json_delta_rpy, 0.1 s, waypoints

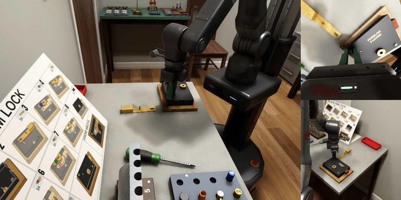R 490 -26 61, -1 0 -100, -93 -38 1, 16. Base. Camera 942 434 489, -50 -65 -58, -81 59 3

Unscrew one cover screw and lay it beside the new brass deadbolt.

{"arm": {"position": {"x": -0.1, "y": -0.1, "z": -0.1}, "rotation": {"roll": 0.0, "pitch": 0.0, "yaw": -27.7}}, "base": {"forward": 0.4, "left": 0.4, "turn_left": 0.0}}
